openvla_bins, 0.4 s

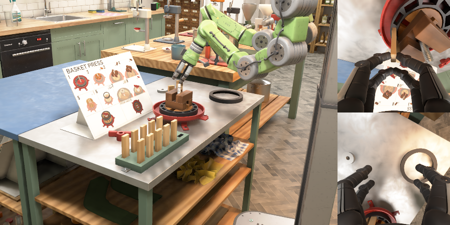R 191 -269 1952, -1 85 53, 99 6 -8, 89, tips 19 -52 147, 18 53 147, -18 53 147, -18 -52 147. L 42 -155 1716, -50 80 33, -4 36 -93, 6, tips 18 10 146, 18 -12 146, -18 -6 145, -18 5 145. Base. Camera 630, 2 -93 -36

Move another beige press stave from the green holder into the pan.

128 128 128 128 128 128 181 128 128 128 128 128 128 128 128 128 128 128 128 128 143 134 128 128 128 0 128 128 128 128 128 128 128 128 128 128 128 128 128 128 128
